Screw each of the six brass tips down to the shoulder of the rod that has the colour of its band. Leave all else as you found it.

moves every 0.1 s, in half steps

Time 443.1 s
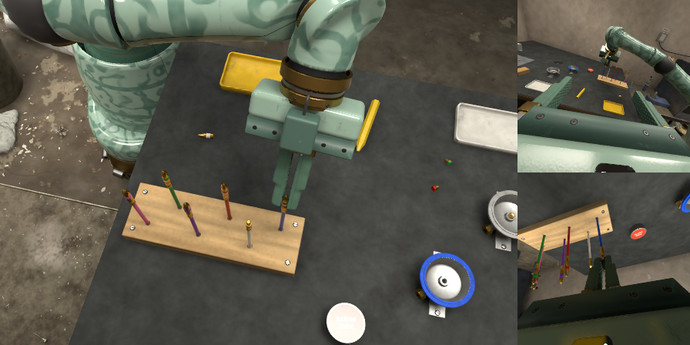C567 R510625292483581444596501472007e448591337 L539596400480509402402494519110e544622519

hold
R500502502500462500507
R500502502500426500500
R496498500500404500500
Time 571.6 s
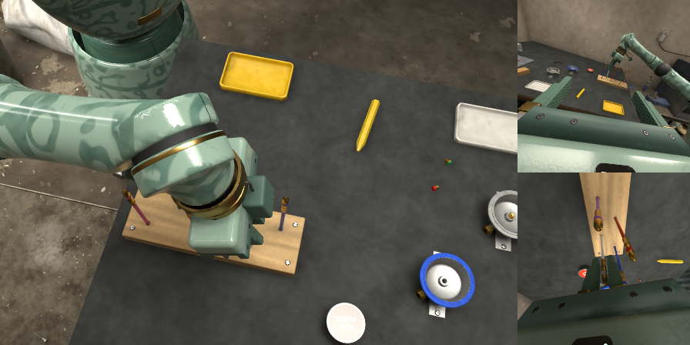C567 R501633287527596501496500600014e424603317 L539596400480509402402494519110e544622519

R497500512498384502500
R497500510500426500500
R498500504500472500500
hold
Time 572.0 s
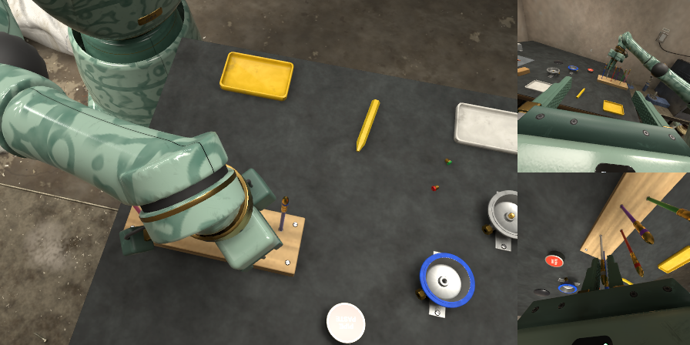C567 R501634288523596516443500582014e433603321 L539596400480509402402494519110e544622519

hold
R504496496498550500495
R504496492500600500500e441496473
R500498492500622500497e445486477
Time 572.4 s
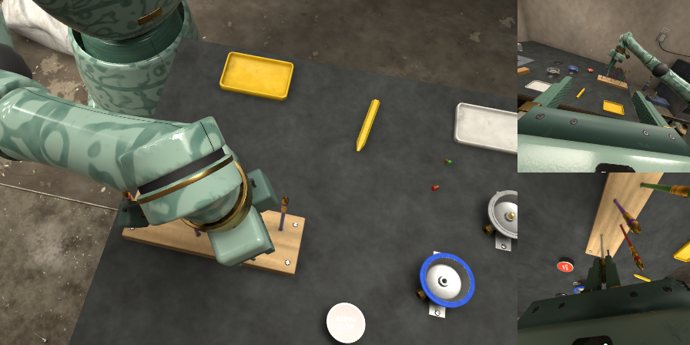C567 R502633287526596506474501597008e428603318 L539596400480509402402494519110e544622519

R498498492502624498500e463476488
R496500492502626498500
R494500492500626498497
R492500494500624498500
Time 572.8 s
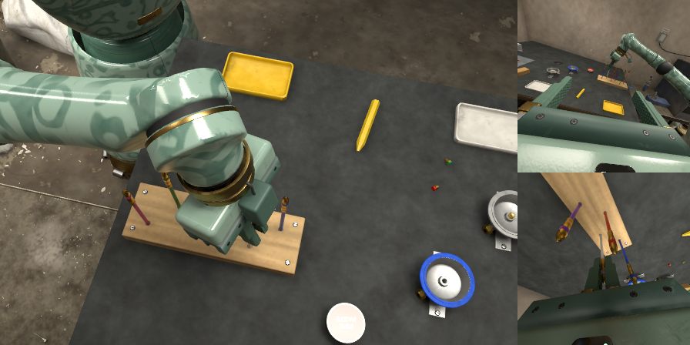C567 R501634285521596484559500581007e423597318 L539596400480509402402494519110e544622519

R492500496500624498500
R490500499502624500500
R490500501502624500500
R490500503500624498500
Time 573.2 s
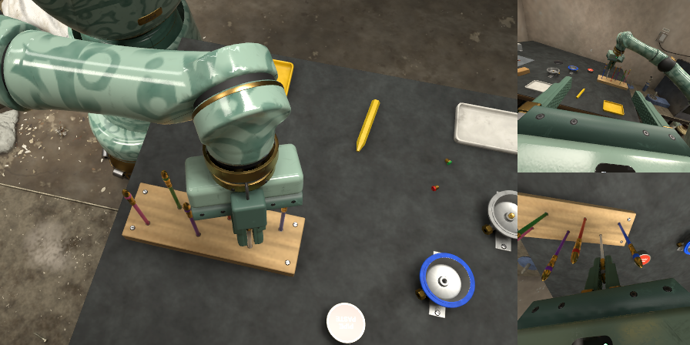C567 R499634284500596473600501504007e432591324 L539596400480509402402494519110e544622519

R492500504500616498500
R496500504500576498500
hold
R500500502
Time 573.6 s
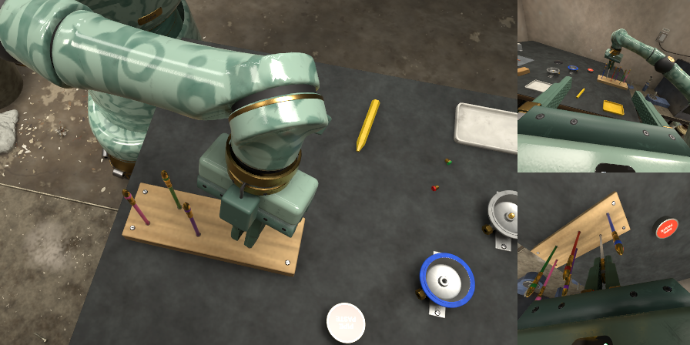C567 R498633285486596477587501451007e442592331 L539596400480509402402494519110e544622519

R500500502500500500500
hold
hold
R504500500500450500507e459486478
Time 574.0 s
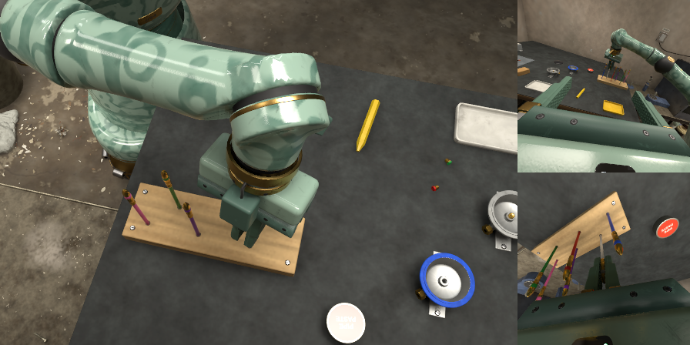C567 R498633285486596477587501450007e442592331 L539596400480509402402494519110e544622519

R510500501500400500500
R510500501498376500500
R510496501500374498500
R508498504500374500500
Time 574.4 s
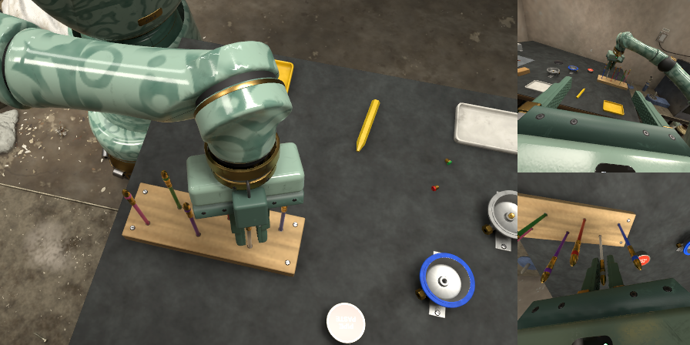C567 R500634285503596473599501516014e428592322 L539596400480509402402494519110e544623519

R508498504500376500500
R508498506498378500500e473534478
R504498508498378500500e487528487
R501500510498376500500
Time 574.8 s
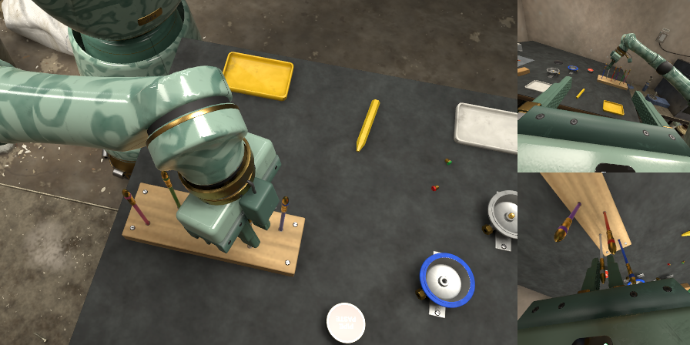C567 R502633286525596489540501592014e422599317 L539596400480509402402494519110e544622519

R499500510500376502500
R499502510500376502500
R499500512498384500500
R498500508498426500500
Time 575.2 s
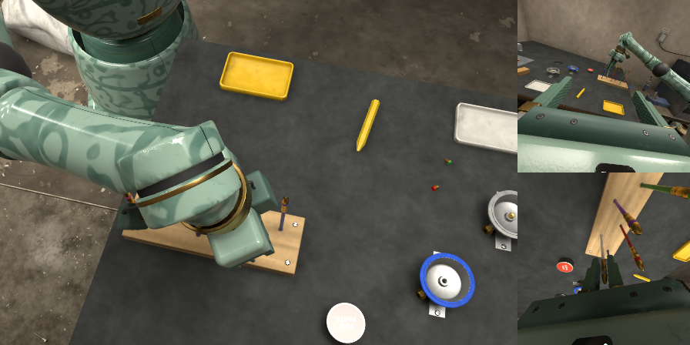C567 R501634288525596512455500589014e431603320 L539596400480509402402494519110e544622519

R498498504
hold
R498498500500500500500
R500498500500500500500
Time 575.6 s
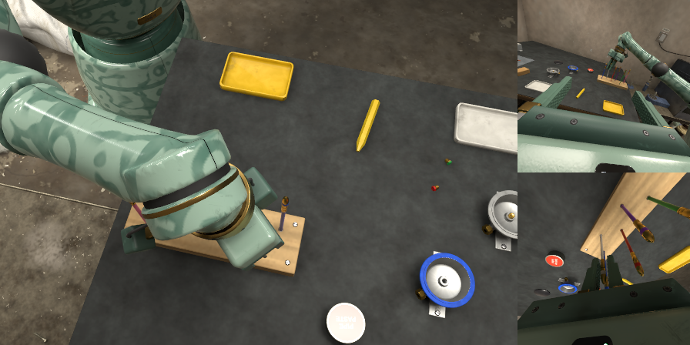C567 R501634288523596515444500583014e433602321 L539596400480509402402494519110e544622519

hold
R500498500500508500495
R500498496500550500500
R500500492500596500497
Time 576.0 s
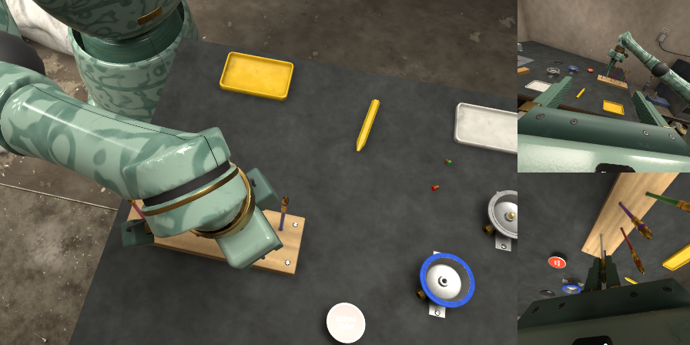C567 R502634288524596512456500590008e431603320 L539596400480509402402494519110e544622519

R498500492500618498500
R496500492500624498500e457478486
R494500492502624498500e474466499
R492500494502624498500
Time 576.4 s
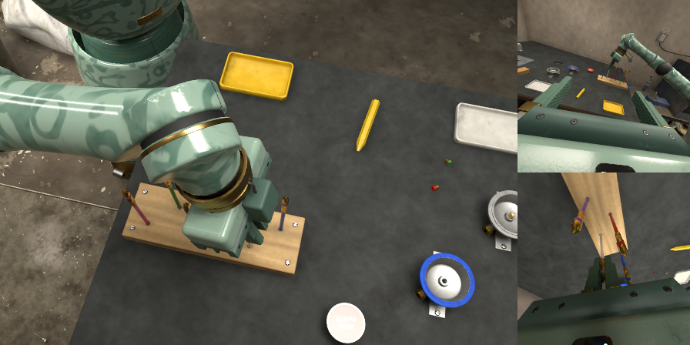C567 R502634286525596489540500591007e423599317 L539596400480509402402494519110e544622519

R492500496500624498500
R490500497500626500500
R490502501502624500500
R490502503500624498500
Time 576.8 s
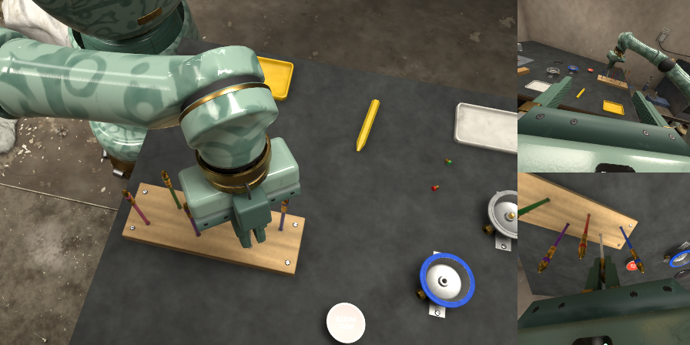C567 R500634284506596474597501526007e429592322 L539596400480509402402494519110e544622519

R490502505500624498500
R490502507500616500500
R496500506500574500500
R500500506
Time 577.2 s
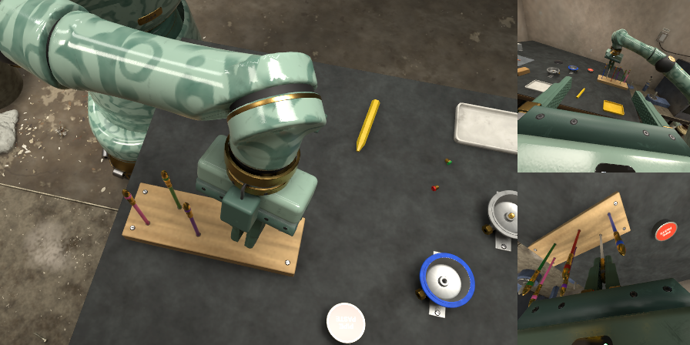C567 R498634284486596477588501452007e442591331 L539596400480509402402494519110e544622519

hold
R500500504
hold
hold
R506502502500450500507
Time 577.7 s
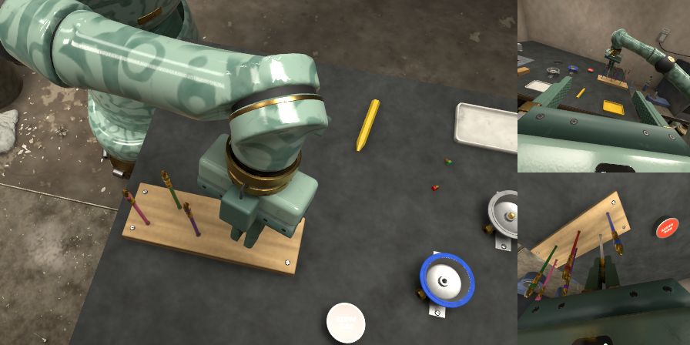C567 R498634285486596477587501451007e442591331 L539596400480509402402494519110e544622519

R510502503500402500500e430488458
R510502503498376500500e421496450
R510496503498376500500
R510496505500374500500
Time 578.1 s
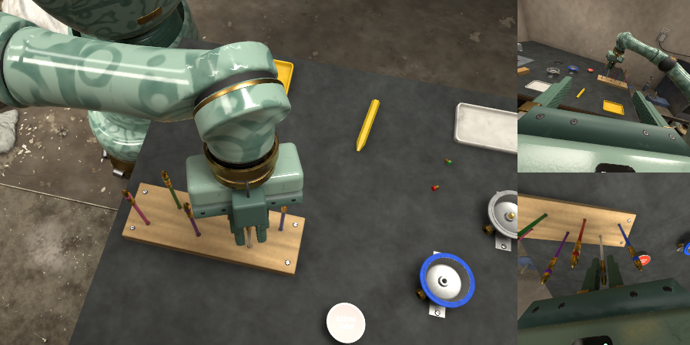C567 R500634285507596473596501526014e428591322 L539596400480509402402494519110e544622519

R508498504500376500500
R506500506500376500500
R504500508500378500500
R503500510498378502500
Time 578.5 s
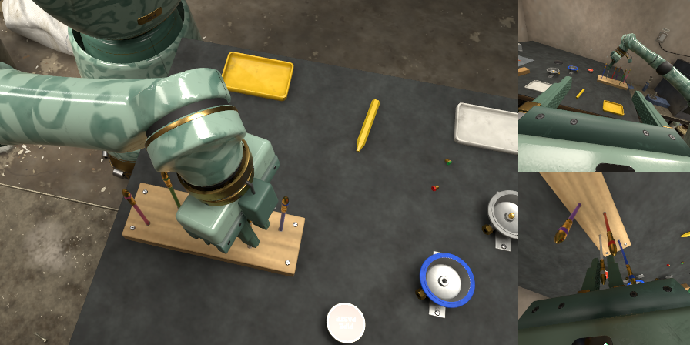C567 R501634286525596490539500592014e422600317 L539596400480509402402494519110e544622519

R501500510498378502500
R499500512498374500500
R497500510500384500500
R498500508500424500500
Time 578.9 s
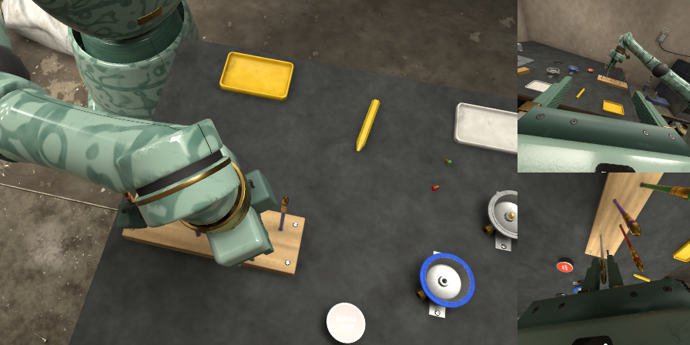C567 R501634288525596513455500589014e431603320 L539596400480509402402494519110e544622519

hold
R498498502498496500500
hold
hold
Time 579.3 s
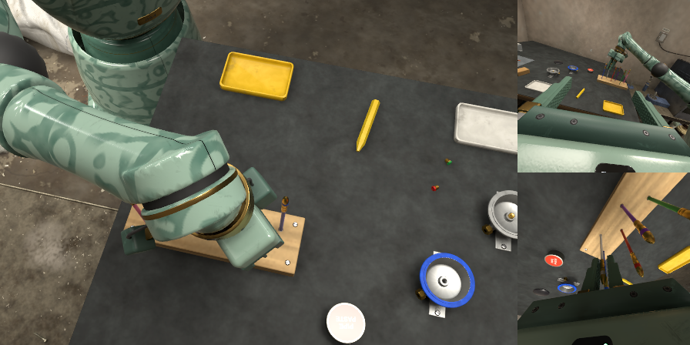C567 R501634288523596515443500582014e433603321 L539596400480509402402494519110e544622519

R502498496500550500495e467496482
R503498490500600500500
R499498490502622500497
R498498492502624498500
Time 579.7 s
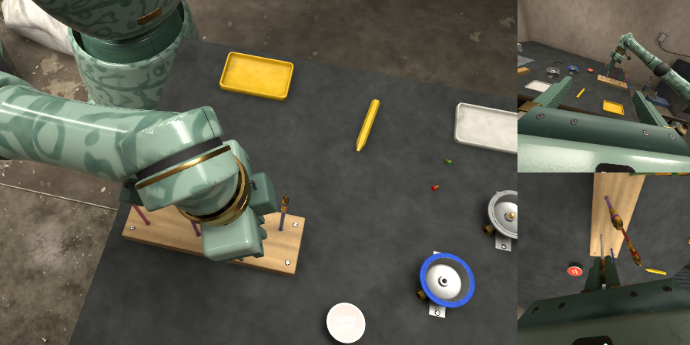C567 R502634287527596501496500600008e425602317 L539596400480509402402494519110e544622519

R496498492502626498500
R494498494500624498500
R492498494500624498500
R490500497502624498500e529456526
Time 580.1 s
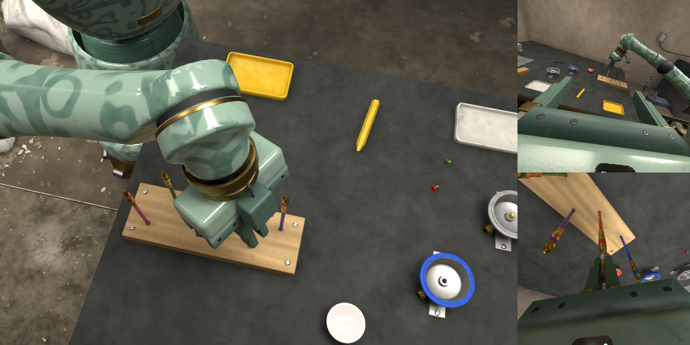C567 R501634285520596481568500573007e424596319 L539596400480509402402494519110e544622519

R490500499502624498500
R490500501500624500500
R490500503500624498500
R492500506500618498500
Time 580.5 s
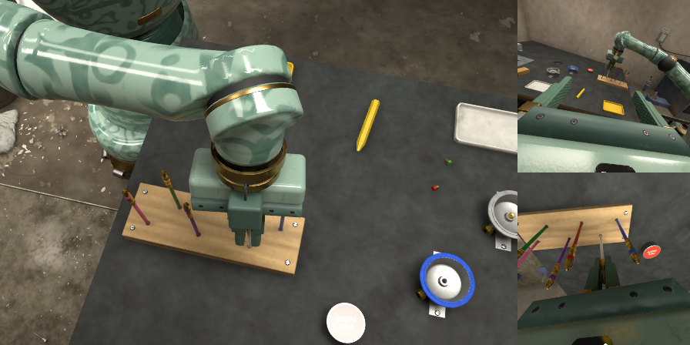C567 R499634284495596473598500482007e435590327 L539596400480509402402494519110e544622519

R496500506500576498500
hold
hold
hold
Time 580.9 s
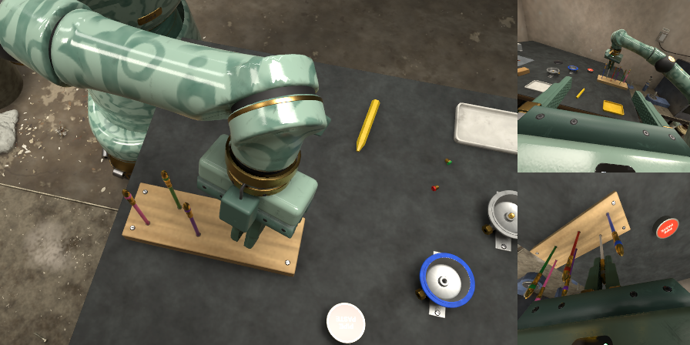C567 R498634285486596477587500451007e442591331 L539596400480509402402494519110e544622519

R504500500500450500507
R510500501500402500500
R510498501498378498500
R510496503498376498500
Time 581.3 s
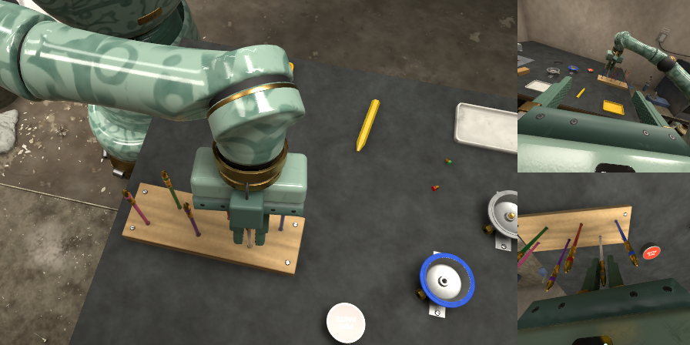C567 R499634285497596473600501493014e431591324 L539596400480509402402494519110e544622519

R508498504500374500500e446526463
R508500504500376502500e459530474
R506498506500376500500
R506498508498376500500
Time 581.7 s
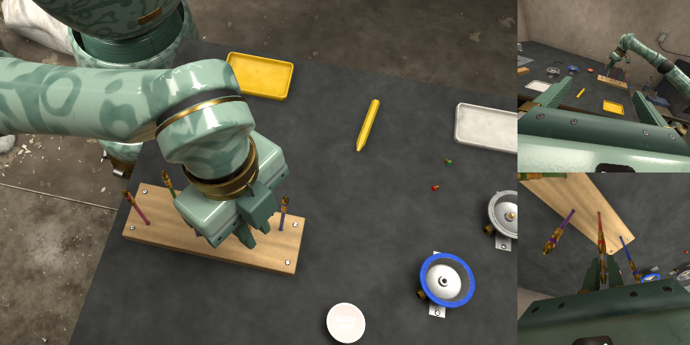C567 R501634286522596484559500580014e423597318 L539596400480509402402494519110e544622519

R503498510498376500500
R501500510500384500500
R500500508500424500500
hold
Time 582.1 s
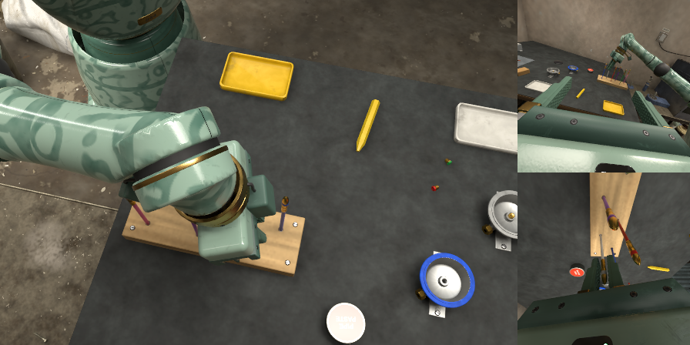C567 R502634287527596504487499599014e426603317 L539596400480509402402494519110e544622519

hold
hold
R498498496500550500495
R498498492500600500500
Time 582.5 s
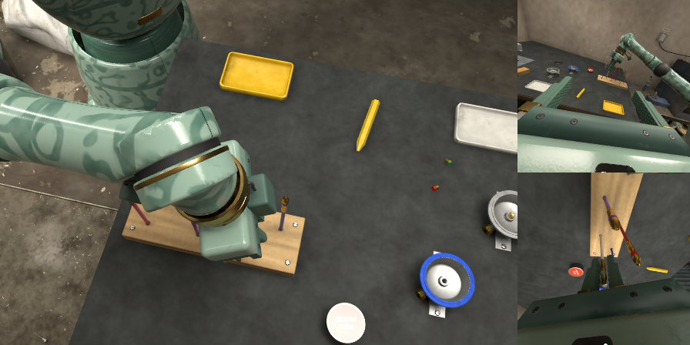C567 R502634287527596501497500600009e425602317 L539596400480509402402494519110e544622519

R494498492500624500497
R494498492500622500500e497458512
R492498494500622500500
R492500496500622498497
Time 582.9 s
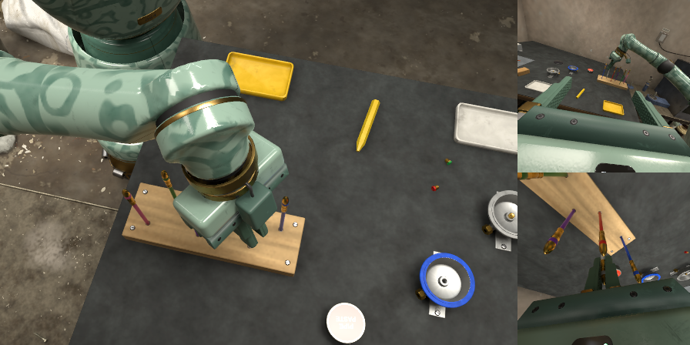C567 R501634285520596481568500574007e424595319 L539596400480509402402494519110e544622519

R490500497502626498500
R490500501502626498500
R490500503500626500500
R492500504500614500500
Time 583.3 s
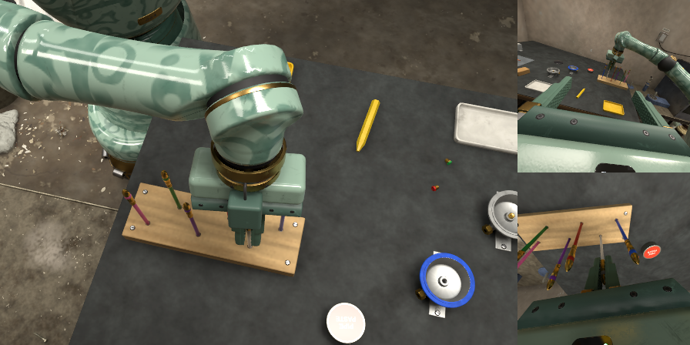C567 R499634284497596473600501493007e435590327 L539596400480509402402494519110e544622519

R494500504500574498500
R498500504500528498500
hold
hold
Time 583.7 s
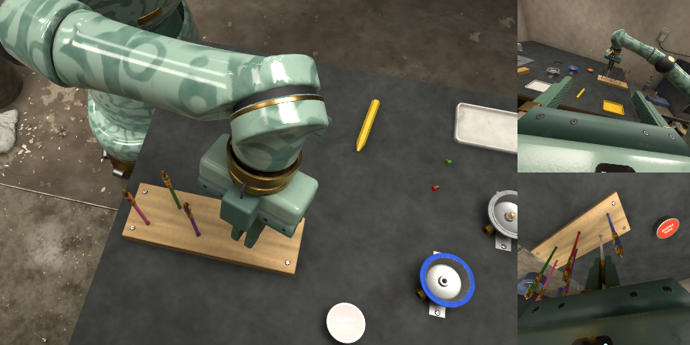C567 R498634285486596477587501450007e442591331 L539596400480509402402494519110e544622519

R504500500500450500507
R508500498500400500500e432486458
R510500501500376500500
R510496503500374500500
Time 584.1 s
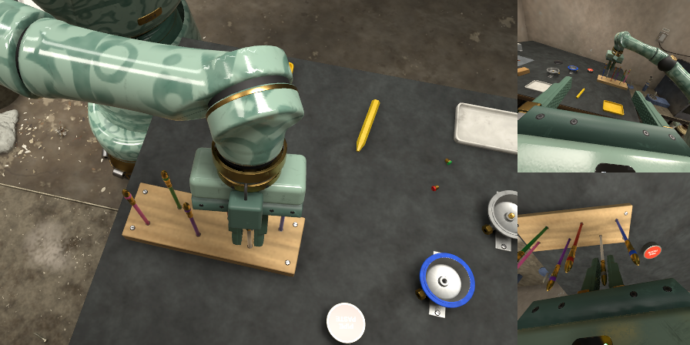C567 R499634284500596473600501503014e432590325 L539596400480509402402494519110e544622519

R510498505500374500500
R508498504500376498500
R506498506498376500500
R504498508498378500500
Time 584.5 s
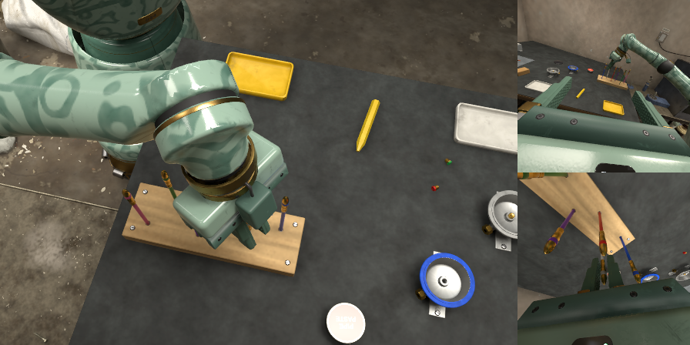C567 R501634285520596482567500574014e422597317 L539596400480509402402494519110e544622519

R503500510500378500500
R501500510500384502500
R500500508498426500500
hold
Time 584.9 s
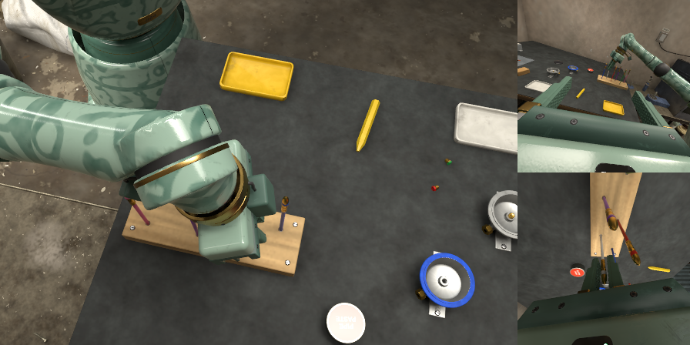C567 R502634287527596504487500599014e425603317 L539596400480509402402494519110e544622519

R498500500500496500500
hold
hold
R500496498500550500495e480484497
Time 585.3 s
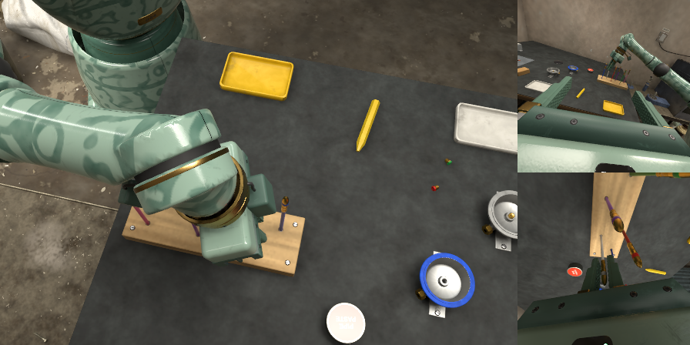C567 R502634287527596504485500599014e426603317 L539596400480509402402494519110e544622519

R498496494500600500500
R494496492500622498496
R494498494500624498497
R492498496502622498500
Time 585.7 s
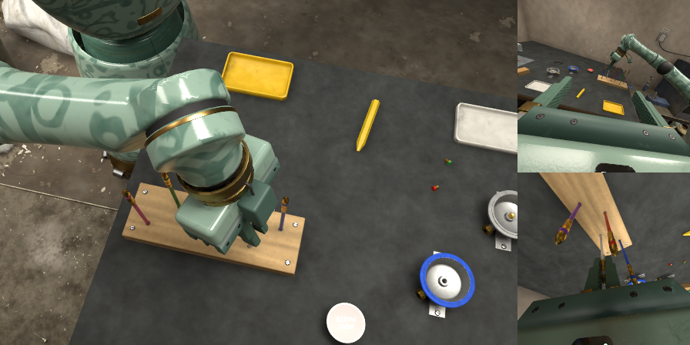C567 R501634285522596483560500580008e422597318 L539596400480509402402494519110e544622519

R492498498502622500500
R490500499500624500500
R490500501500626498500
R490500503500624498500
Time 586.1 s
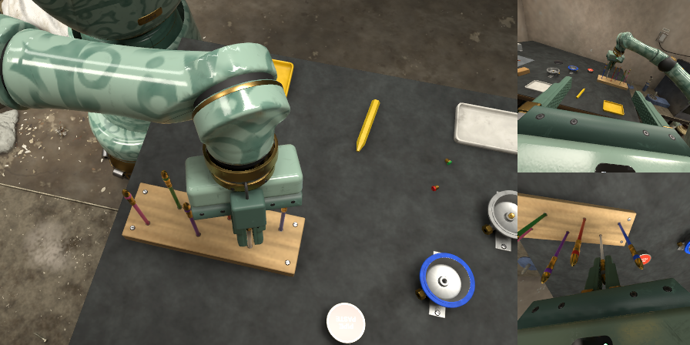C567 R499634284500596472600500503007e431590324 L539596400480509402402494519110e544622519

R492500506502614498500
R496498506500572498500
R498498504500528500500
hold
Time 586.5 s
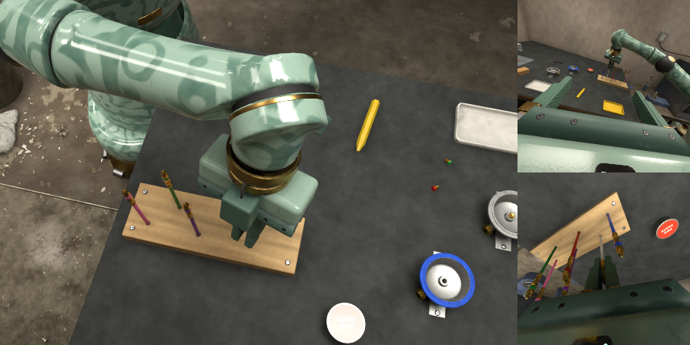C567 R498634285486596476587501450007e442591331 L539596400480509402402494519110e544622519

hold
R504498500500448500507e461484480
R508500500500398500500
R508498500500376500500
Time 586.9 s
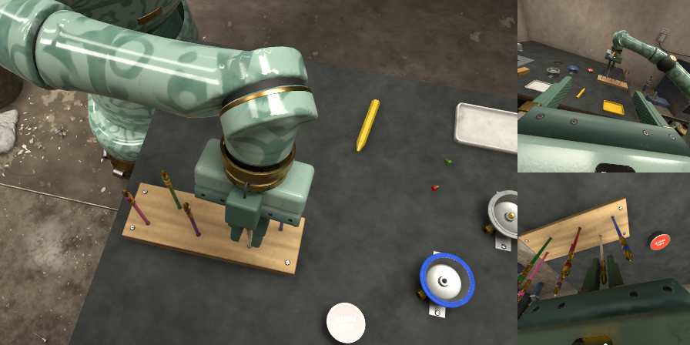C567 R499634285491596474596501471014e435589327 L539596400480509402402494519110e544622519

R510498503500374500500
R510498505498374500500
R508498506500378500500
R506498506500378500500
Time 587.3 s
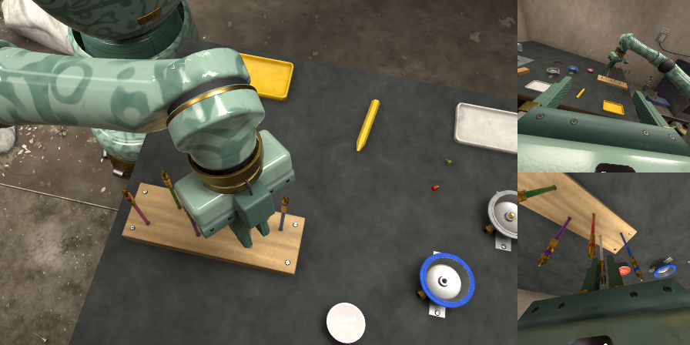C567 R501634286517596479575501566014e423595319 L539596400480509402402494519110e544622519

R506500506500376500500
R504500508500376500500
R501500510498386500500
R500500508498426500500
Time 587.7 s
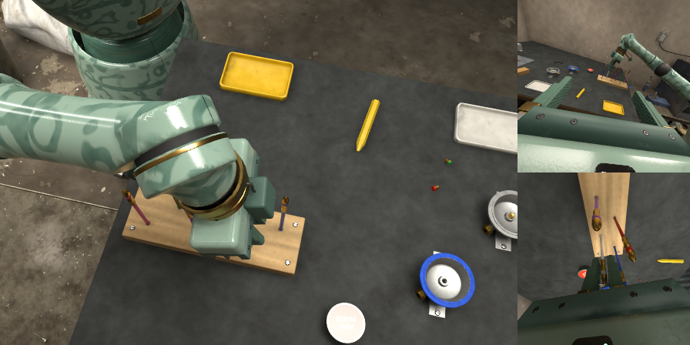C567 R502634287528596501498500600014e424602317 L539596400480509402402494519110e544622519

R500500504498470500500
R498498502
R498498502500500500500
hold
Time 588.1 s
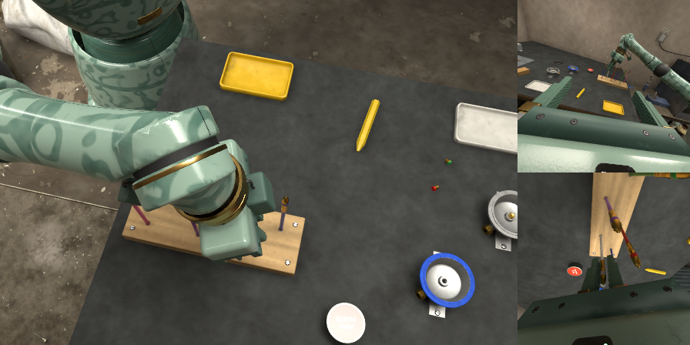C567 R502634287527596504485500599014e425603317 L539596400480509402402494519110e544622519

hold
R500498496500550500495e484484497
R499498490502600500500
R496498492502622498497
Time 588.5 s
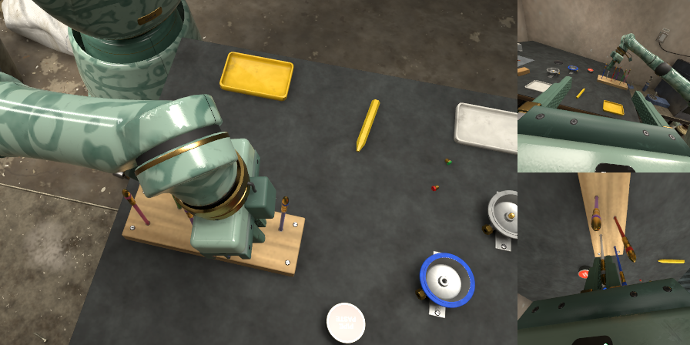C567 R502634286527596495519500598008e423600317 L539596400480509402402494519110e544622519

R494498492502624498500
R492498494502624500500
R490498495500624500500
R490498497500624498500e544458535
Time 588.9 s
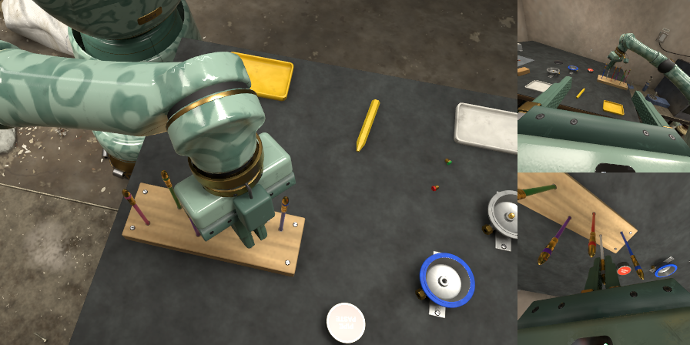C567 R500634285512596476588501547007e425593320 L539596400480509402402494519110e544622519

R490500499500624498500
R490500503502626498500
R492500506502616498500
R496498504500574498500
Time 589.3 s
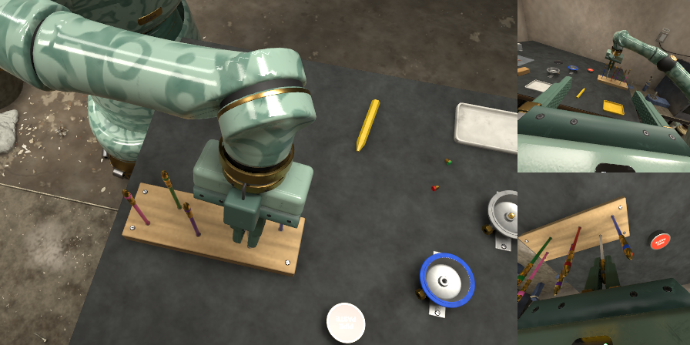C567 R498634285489596475592501461007e439590329 L539596400480509402402494519110e544622519

hold
R500498502500504498500
hold
hold
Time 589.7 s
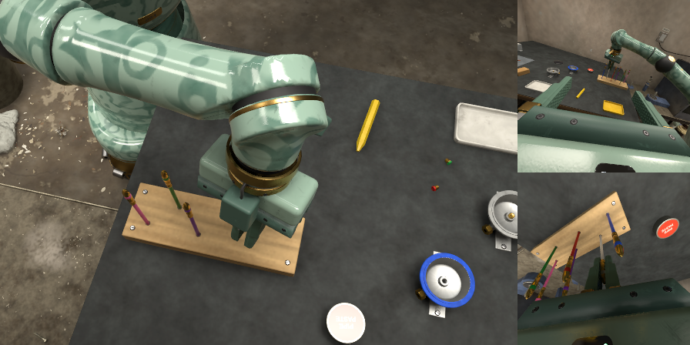C567 R498634285486596477587501450007e442591331 L539596400480509402402494519110e544622519

R504498500498456500507
R508498500498414500500
R508498498500394498500
R508498500500394500500
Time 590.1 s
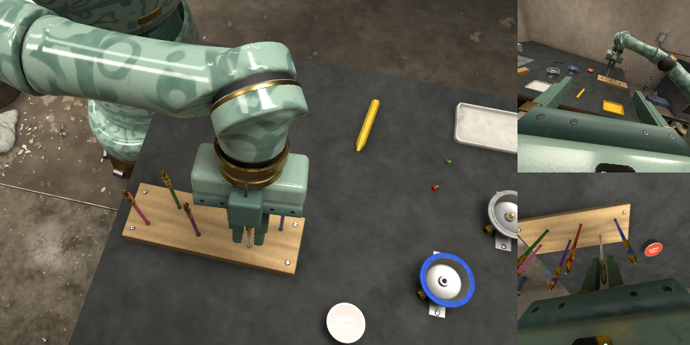C567 R499634285496596472599501487014e432590325 L539596400480509402402494519110e544622519

R508500502500392500500
R508498504500392500500e458526470
R506498504500394500500e467528476
R506500506500394500500
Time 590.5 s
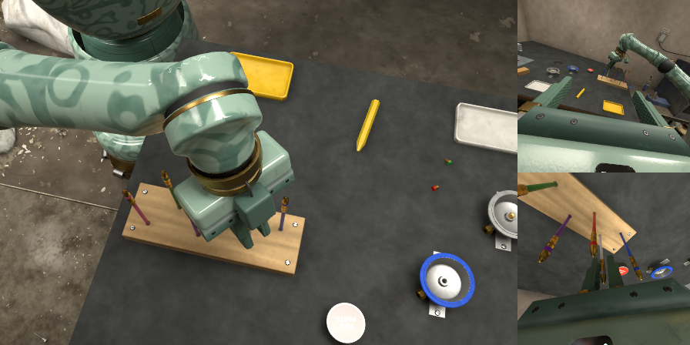C567 R501634285516596478580500560014e423595319 L539596400480509402402494519110e544622519

R504500508500394500500
R502500508498400500500
R500498506498436500500
R500498502500476500500
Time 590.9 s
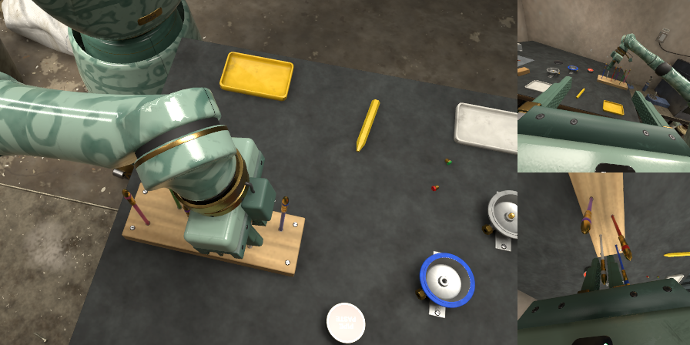C567 R502634286527596495517500598014e422601317 L539596400480509402402494519110e544622519

hold
R500500500500500500500
R498500500
hold
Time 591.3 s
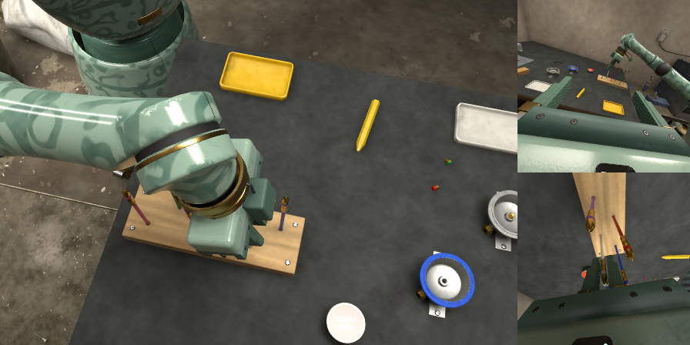C567 R502634286527596496515500599014e423601317 L539596400480509402402494519110e544622519

R498498502500508500495
R498498498500544500500
R496500496500582500497e496472504
R494498496500602500500
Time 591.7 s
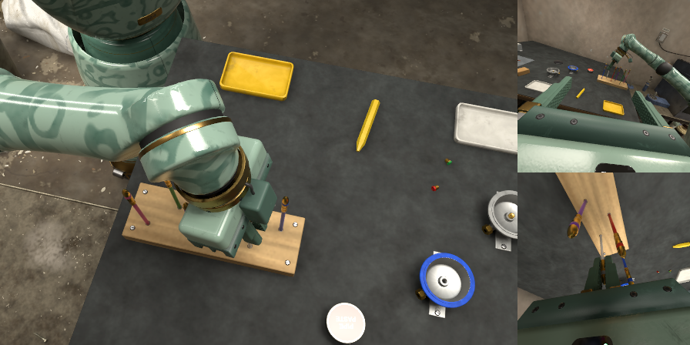C567 R501634286525596488543500590007e422599317 L539596400480509402402494519110e544622519

R492498496500606500500
R492500498502608498500
R492500500500608498500
R490500501502606500500
